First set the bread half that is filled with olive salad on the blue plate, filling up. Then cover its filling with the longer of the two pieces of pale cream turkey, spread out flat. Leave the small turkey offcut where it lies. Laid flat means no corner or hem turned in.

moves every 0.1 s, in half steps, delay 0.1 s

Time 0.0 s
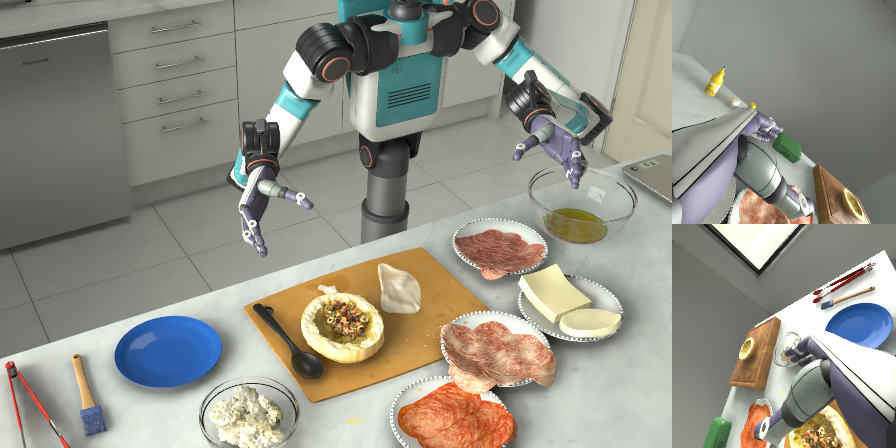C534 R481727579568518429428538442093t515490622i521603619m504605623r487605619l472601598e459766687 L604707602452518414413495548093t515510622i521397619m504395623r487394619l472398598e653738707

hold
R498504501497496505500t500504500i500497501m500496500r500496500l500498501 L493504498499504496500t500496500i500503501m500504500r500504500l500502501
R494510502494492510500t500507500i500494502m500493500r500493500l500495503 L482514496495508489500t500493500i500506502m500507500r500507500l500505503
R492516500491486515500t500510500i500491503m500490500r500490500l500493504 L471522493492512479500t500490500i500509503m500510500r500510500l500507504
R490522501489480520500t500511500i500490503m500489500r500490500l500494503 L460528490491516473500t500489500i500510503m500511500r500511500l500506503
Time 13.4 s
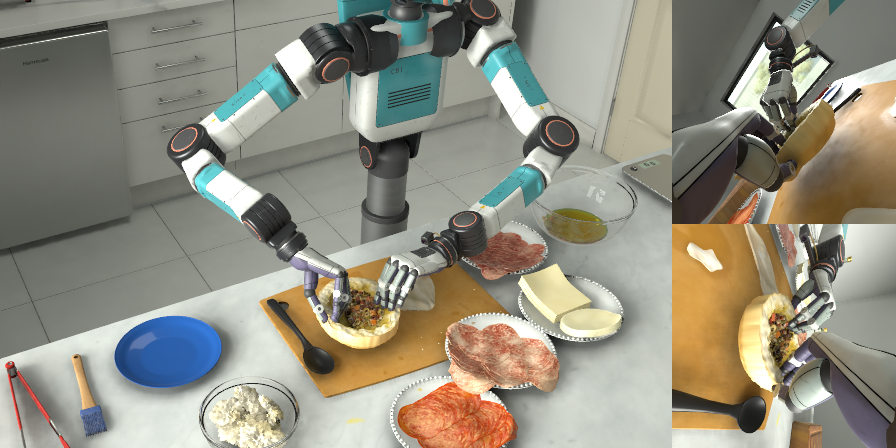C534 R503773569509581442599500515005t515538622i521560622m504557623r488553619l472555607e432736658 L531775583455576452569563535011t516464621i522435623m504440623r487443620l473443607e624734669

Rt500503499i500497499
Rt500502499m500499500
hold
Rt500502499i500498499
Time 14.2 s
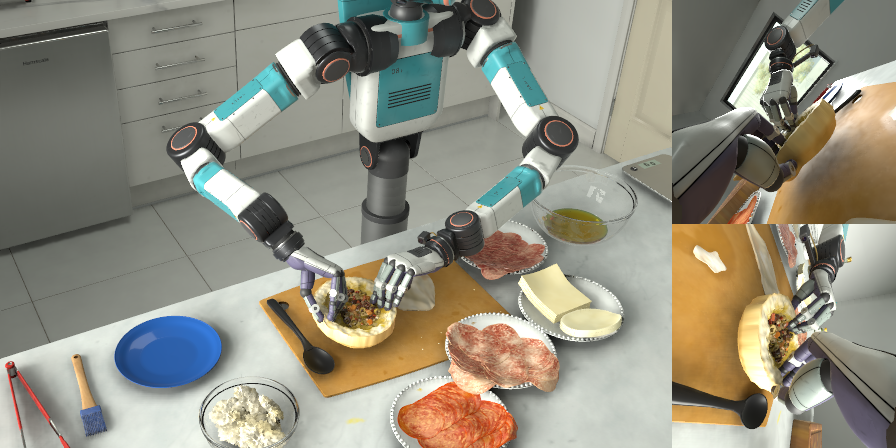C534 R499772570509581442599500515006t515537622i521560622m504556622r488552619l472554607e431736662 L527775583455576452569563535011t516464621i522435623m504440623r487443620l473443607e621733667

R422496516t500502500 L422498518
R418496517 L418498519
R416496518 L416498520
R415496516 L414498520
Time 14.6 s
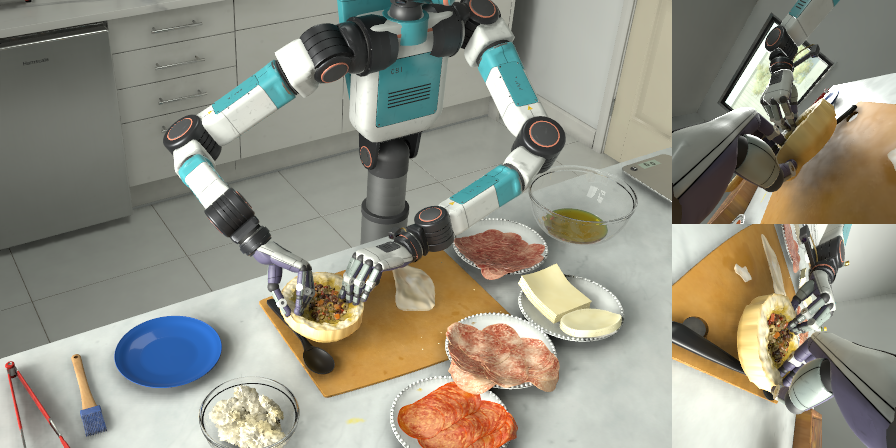C534 R481772573509581442599500515006t515537622i521560622m504556622r488552619l472554607e428736671 L509774587455576452569563535011t516464621i522435623m504440623r487443620l473443607e611731661

R415496516 L414498520e440502483
R416496518 L414498520e438512491
R418496517 L416498520e435518498
R418498517 L417498522e433522503
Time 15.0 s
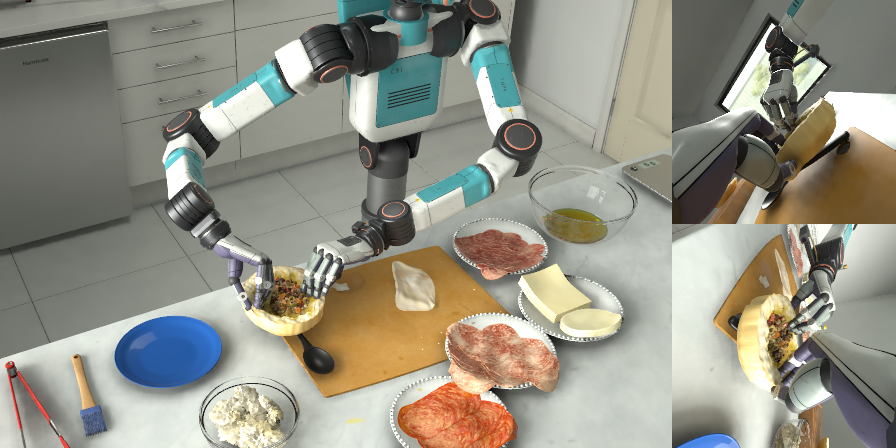C534 R462771577509581442599500515006t515537623i521560622m504556622r488552619l472554607e427736678 L490773591455576452569563535011t516464621i522435623m504440623r487443620l473443607e597733659

R427500515 L426504519e436524508
R445502510 L444512515e448526514
R463506508 L461520510e457530517
R473508507 L473526509e466532521
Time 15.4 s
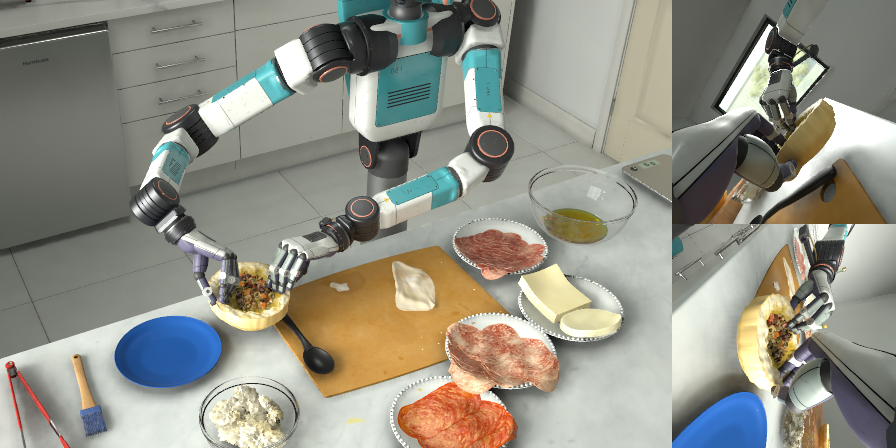C534 R448772580509581442599499515006t515537623i521560622m504556622r488552619l472554607e427735680 L476775594455576452569563535011t516464621i522435623m504440623r487443620l473443607e585738661

R481510505 L481528507e471530522
R486510504 L487530505
R492508502 L493526504t500496499i499506499m500501500r500500499l499498501
L499510502t499504500i499500500m500495500r500493500l499491501
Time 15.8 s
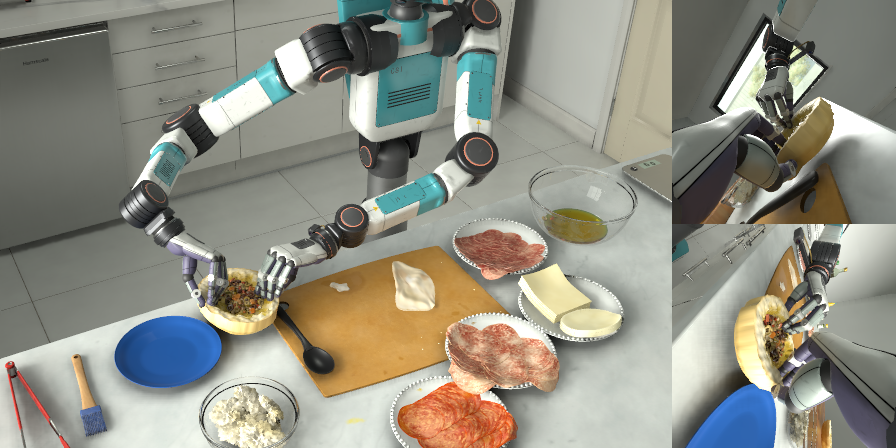C534 R444774581509581442599500515006t515537623i521560622m504556622r488552619l472554607e427735680 L472781595455576452569563535011t516464621i522435623m504440623r487443620l473443607e579743665

L501500504t499512501i500494500m500488501r501488500l499486501
L503496503t499515501i500493500m500487500r501485500l500484500
L502494499t499513500r501490499
L500494500r500494499l501493499
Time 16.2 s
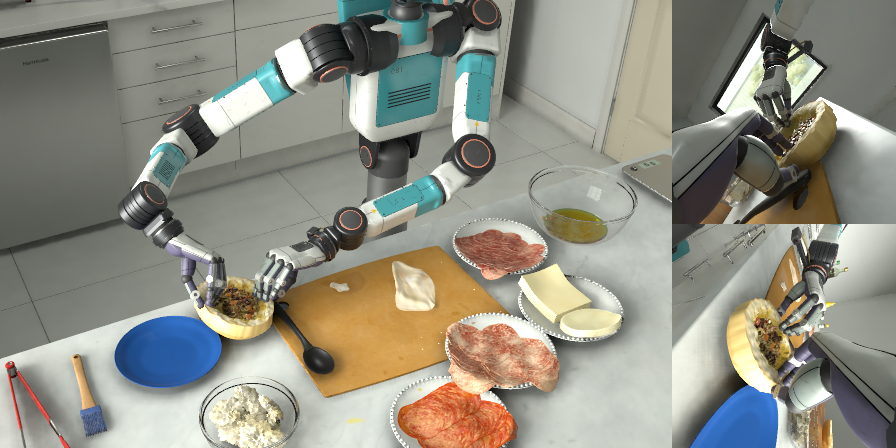C534 R444774581509581442599500515006t515537623i521559622m504556622r488552619l472554607e427735680 L472781595455576452569563535031t515475622i521428623m504428623r488429620l472428608e580743665

L500494500t500506500
L501494502
R494498493 L503484503t500502500
R484496479498502501500 L509470510t500499500
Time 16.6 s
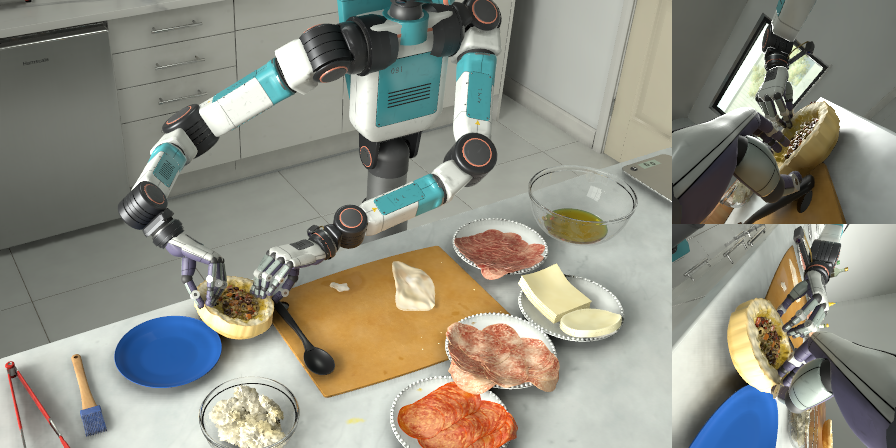C534 R443774581509581442599500515006t515537623i521559622m504556622r488552619l472554607e427735680 L472779595456576452569563535040t515481622i521426623m504426623r488426619l473424607e581742664

R475492467498504501500 L520460513t500501500i500497500m500497500r500497500l500497500e538486488
R471492462500504500500 L532456512504500499500e547486490
R471492462500506500500l500499500 L547462504508498498500r500497500e553484490
R470494462500506500500 L562480492509494496500e556482492
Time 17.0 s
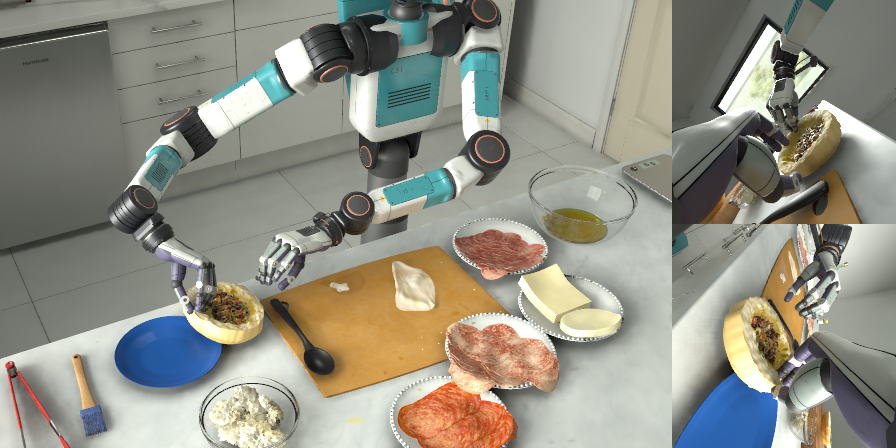C534 R438773574508581442599500513006t515537623i521559622m504556622r488552619l472554607e426733672 L477771597456577454570562536043t515482622i521424623m504424623r488423619l473421607e591738662

R468498465500508500500 L572496483513492493500e554480494
R469500467500508500500 L575502480514492492500e551482497
R469502469498508501500 L575506478514494492500e549484499
R469502469498510501500 L575508478515494494500e546484500
